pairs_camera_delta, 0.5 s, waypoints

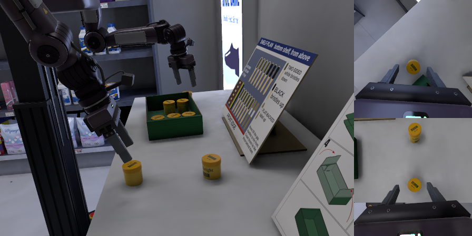R -118 72 706, 45 83 35, 10 34 -94, 74. L 39 -151 1275, 22 85 47, 72 18 -67, 74. Base. Camera 389, -8 -94 -34

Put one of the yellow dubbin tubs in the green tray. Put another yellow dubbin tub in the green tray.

R: position x=+5 y=+52 z=+19 rotation rx=+0.1 ry=+0.1 rz=-0.2 grip=-40 | L: position x=+5 y=+54 z=+13 rotation rx=-0.2 ry=+0.1 rz=-0.1 grip=-40 | base forward=+0 left=+0 turn_left=+0.0
